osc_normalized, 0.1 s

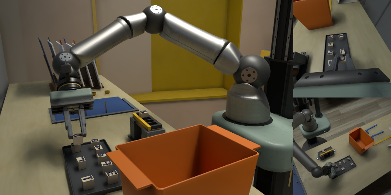R 621 15 79, 3 72 -69, 100 -4 0, 23. Camera 703 679 360, -37 -88 -28, -92 39 -2

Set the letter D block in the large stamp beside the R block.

[-0.020, -0.005, 0.027, -0.002, 0.000, -0.127, 0.73]
